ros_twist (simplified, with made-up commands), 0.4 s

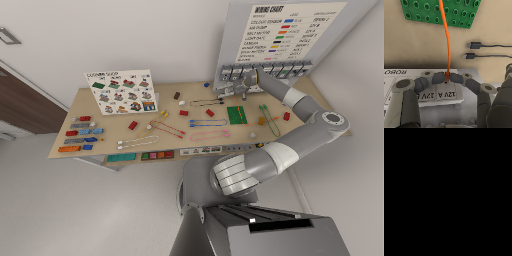R 690 -212 75, 42 15 -89, -9 99 12, 7, tips 0 -18 157, 30 126 155, 0 13 159, -30 126 155. Base. Head -4 62. Camera 5 152 824, 47 -3 -88, -7 -100 0

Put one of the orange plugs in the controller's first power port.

twist: {linear: {x: 0.007, y: -0.001, z: 0.002}, angular: {x: 0.00, y: 0.00, z: 0.00}}
gripper: {position: 0.000}
thumb: {thumb_x: 0.000, thumb_y: 0.000, thumb_z: 0.000}
index: {index_x: 0.000, index_y: 0.000, index_z: 0.000}
middle: {middle_x: 0.000, middle_y: 0.000, middle_z: 0.000}
ring: {ring_x: 0.000, ring_y: 0.000, ring_z: 0.000}
cmd_vel: {linear: {x: 0.000, y: 0.000}, angular: {z: 0.000}}
head: {pan: 0.00, tilt: 0.00}
